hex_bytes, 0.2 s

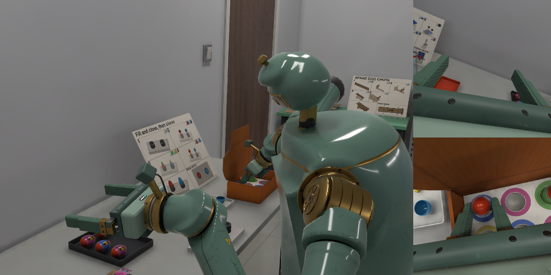R 148 598 1668, -54 80 26, 44 1 90, 32. L -197 328 781, -93 7 37, 36 -13 92, 110. Base. Camera 650, 1 24 97, 100 -2 0

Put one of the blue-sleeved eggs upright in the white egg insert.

7D27FD841800800800BBB800800800800800800000800800800
